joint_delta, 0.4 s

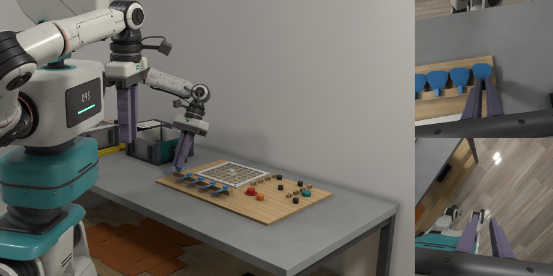R joints 136 44 -98 113 -50 100 -110, 330 -174 1189, 0 0 -100, 0 -100 0, 26. L joints 80 98 -95 99 -69 89 -123, 258 472 906, -22 -36 -91, -86 52 0, 9. Torso joints 390. Base. Camera 761 -1284 1521, -21 94 -27, 97 23 2

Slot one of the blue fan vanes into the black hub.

R501499500499501501500500 L552522603511526643554491 B500500500
